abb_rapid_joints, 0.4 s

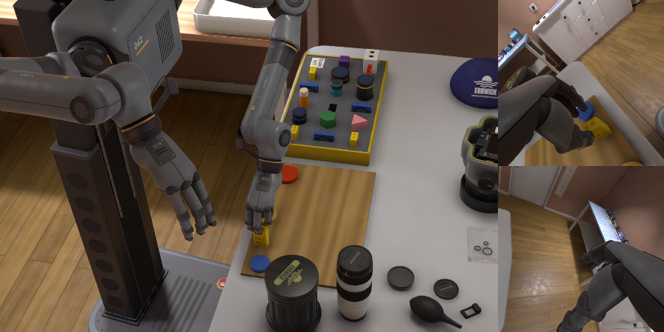R joints 63 138 -55 109 -73 65 -152, 420 -477 600, -1 0 -100, 87 -50 -1, 96, tips 17 -13 122, 29 106 123, 6 107 125, -18 107 121. L joints 61 39 -108 106 36 -20 23, 367 -55 100, 0 0 -100, -5 100 0, 33, tips 16 -22 123, 26 -71 125, 6 -72 125, -13 -40 67. Torso joints 759. Base. Camera 894 -1243 1517, -30 66 -69, 93 35 -7
T_ROB_R: MoveAbsJ [62.7,138.0,-54.7,109.1,-72.7,64.8,-152.1], vmax, fine, tool0;
T_ROB_R: g_MoveTo 96.0;
T_ROB_R: Set_thumb [16.9,-12.7,121.9];
T_ROB_R: Set_index [29.1,106.0,123.5];
T_ROB_R: Set_middle [5.6,107.0,124.6];
T_ROB_R: Set_ring [-18.0,106.8,121.1];
T_ROB_L: MoveAbsJ [60.6,38.6,-108.2,106.5,36.1,-19.7,22.5], vmax, fine, tool0;
T_ROB_L: g_MoveTo 32.8;
T_ROB_L: Set_thumb [16.4,-22.2,123.4];
T_ROB_L: Set_index [25.8,-71.4,124.7];
T_ROB_L: Set_middle [5.6,-71.6,124.8];
T_ROB_L: Set_ring [-13.1,-40.4,66.7];
Set_torso [758.9];
Set_base [0.0,0.0,0.0];

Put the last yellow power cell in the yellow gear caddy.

T_ROB_R: MoveAbsJ [62.7,137.9,-54.7,109.0,-72.7,64.8,-152.1], vmax, fine, tool0;
T_ROB_L: MoveAbsJ [59.6,37.0,-108.8,103.6,36.2,-18.2,21.5], vmax, fine, tool0;
T_ROB_L: g_MoveTo 32.6;
T_ROB_L: Set_thumb [16.6,-22.0,123.3];
T_ROB_L: Set_index [26.0,-71.0,124.7];
T_ROB_L: Set_middle [5.6,-71.1,124.7];
T_ROB_L: Set_ring [-13.2,-40.5,66.4];
